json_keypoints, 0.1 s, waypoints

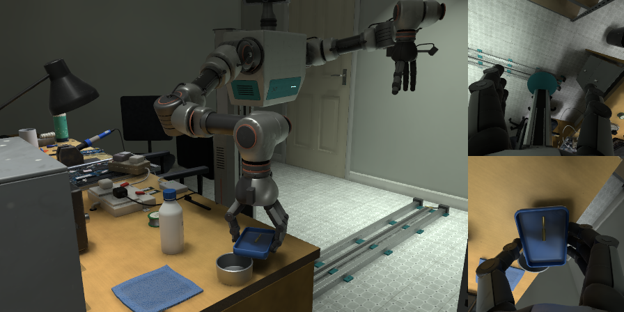R 437 -709 61, 0 0 -100, 95 31 0, 70, tips 0 -47 145, 23 41 147, 0 41 147, -23 41 147. L 558 -10 342, 0 0 -100, 0 -100 0, 126, tips 0 76 145, 23 -74 147, 0 -74 147, -23 -74 147. Camera 841 -1357 445, -56 79 -25, 82 58 -2
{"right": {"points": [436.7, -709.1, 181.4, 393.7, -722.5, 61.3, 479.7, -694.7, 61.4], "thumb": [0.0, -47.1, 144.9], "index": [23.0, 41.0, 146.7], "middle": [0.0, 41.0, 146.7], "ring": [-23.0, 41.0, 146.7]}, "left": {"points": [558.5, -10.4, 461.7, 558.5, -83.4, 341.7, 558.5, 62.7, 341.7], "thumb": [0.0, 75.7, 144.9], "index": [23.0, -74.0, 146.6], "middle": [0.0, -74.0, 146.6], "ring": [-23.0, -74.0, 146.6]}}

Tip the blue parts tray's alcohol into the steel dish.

{"right": {"points": [437.6, -720.0, 180.2, 402.6, -735.4, 60.2, 472.9, -705.4, 60.2], "thumb": [0.0, -35.5, 144.3], "index": [23.0, 34.8, 145.7], "middle": [0.0, 34.8, 145.7], "ring": [-23.0, 34.8, 145.7]}, "left": {"points": [558.3, -10.9, 461.7, 558.1, -84.0, 341.7, 558.5, 62.1, 341.7]}}
